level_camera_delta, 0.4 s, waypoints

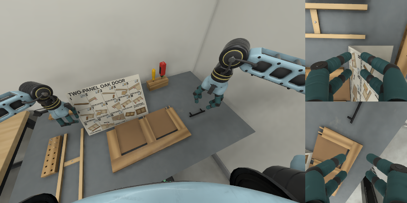R 237 367 293, -1 100 -1, 78 0 -63, 36, tips 19 -26 131, 19 26 131, -19 26 131, -19 -26 131. L -437 495 268, 0 100 -1, -39 0 92, 15, tips 19 15 131, 19 -16 131, -19 -16 131, -19 16 131. Base. Camera 665, 0 78 62, 100 0 0

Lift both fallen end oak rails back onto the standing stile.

R496498498500500500501t500500500i500500500m500500500r500499500 L496501498500500499499t500499499i500500500m500500500r500499500 B447592497
